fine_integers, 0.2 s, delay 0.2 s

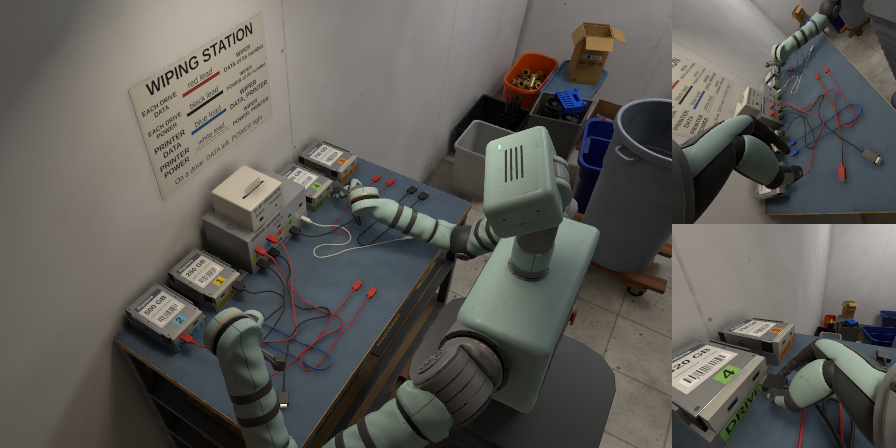R 614 -310 46, 73 2 -68, 5 -100 1, 9, tips 13 24 104, 13 54 105, 6 37 53. L 416 314 233, 15 8 -99, -42 91 0, 11, tips 13 -23 104, 13 -56 105, 5 -37 62. Base. Camera -24 697 1132, 38 -59 -71, -84 -54 0
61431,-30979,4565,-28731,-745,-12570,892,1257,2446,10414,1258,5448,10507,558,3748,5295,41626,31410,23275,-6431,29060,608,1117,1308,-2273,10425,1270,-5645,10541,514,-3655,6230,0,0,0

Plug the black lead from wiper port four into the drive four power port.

62315,-31197,4565,-28399,-2415,-12645,0,1325,3382,10156,1458,4549,10207,555,3704,5316,41612,31351,23295,-6431,29058,606,1115,1321,-2273,10427,1246,-5644,10529,500,-3698,6198,3,-2,1
